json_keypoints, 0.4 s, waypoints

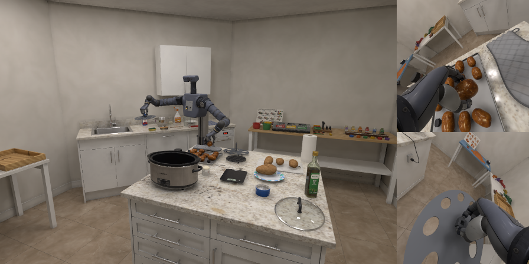R 553 -261 303, 0 0 -100, 94 34 0, 9, tips 15 30 124, 15 62 126, 7 45 63, -10 43 56, -22 42 51. L 351 586 115, 0 0 -100, -64 77 0, 43, tips 15 -18 124, 23 -76 126, 6 -75 125, -10 -42 56, -22 -41 51. Base. Camera 1844 2094 715, -65 -73 -22, -75 67 0
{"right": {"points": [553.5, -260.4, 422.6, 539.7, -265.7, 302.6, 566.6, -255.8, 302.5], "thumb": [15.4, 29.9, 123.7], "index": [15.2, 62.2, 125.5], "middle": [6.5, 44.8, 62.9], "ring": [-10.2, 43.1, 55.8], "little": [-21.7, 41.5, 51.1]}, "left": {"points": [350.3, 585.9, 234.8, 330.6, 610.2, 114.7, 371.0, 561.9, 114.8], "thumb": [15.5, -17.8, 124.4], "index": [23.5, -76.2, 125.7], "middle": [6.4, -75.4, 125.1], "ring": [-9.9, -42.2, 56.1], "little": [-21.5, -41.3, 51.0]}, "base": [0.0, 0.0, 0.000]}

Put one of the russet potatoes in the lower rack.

{"right": {"points": [552.2, -260.5, 424.0, 542.6, -264.4, 304.0, 561.4, -257.5, 304.0], "thumb": [18.7, 60.4, 111.3], "index": [22.0, 29.8, 109.7], "ring": [-10.4, 43.4, 55.6], "little": [-21.3, 41.5, 51.1]}, "left": {"points": [289.4, 608.8, 272.8, 266.9, 619.1, 153.0, 310.9, 599.8, 152.7], "thumb": [16.8, -34.7, 121.4], "index": [22.5, -66.7, 124.3], "middle": [6.2, -66.4, 123.0], "ring": [-10.0, -42.5, 55.9], "little": [-20.9, -40.8, 51.5]}}
